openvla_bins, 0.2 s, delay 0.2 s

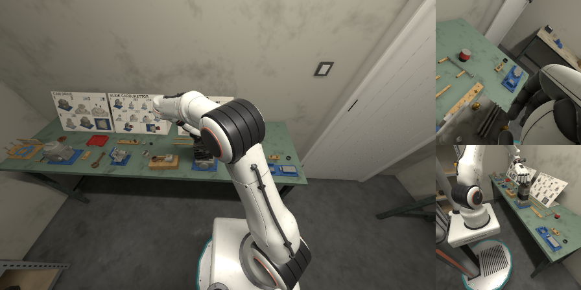R -64 -16 794, 8 65 76, 99 -10 -2, 8, tips 25 45 155, 25 88 157, 9 61 105, -14 57 93, -30 55 84. Base. Head 3 49. Camera 1634, 0 -65 -76

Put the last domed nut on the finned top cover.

130 102 137 128 106 102 15 128 128 128 128 128 128 128 128 128 128 128 128 128 128 128 128 128 128 128 128
